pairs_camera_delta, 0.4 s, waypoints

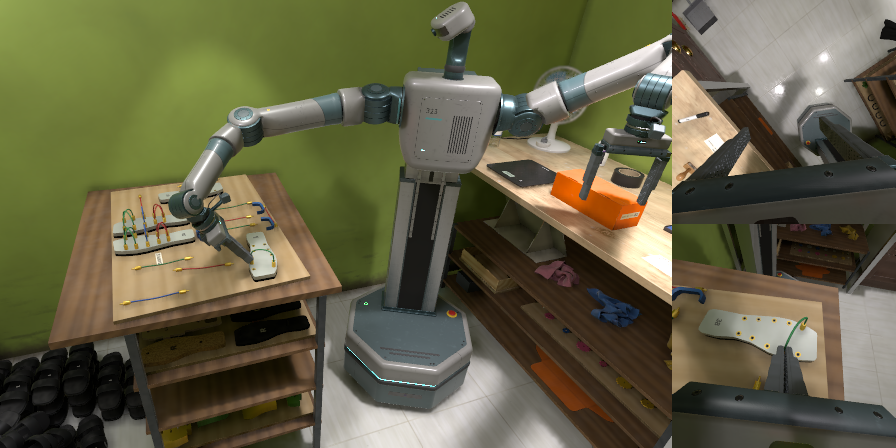R -268 102 1327, 51 60 62, 37 49 -79, 3. L 691 -68 1090, -4 86 51, -99 -10 8, 128. Base. Camera 833, 4 -86 -51

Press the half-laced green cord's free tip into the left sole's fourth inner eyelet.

R: position x=+0 y=+5 z=+3 rotation rx=+0.1 ry=-0.2 rz=+0.4 grip=+15 | L: position x=-1 y=+1 z=-1 | base forward=+0 left=+0 turn_left=+0.0
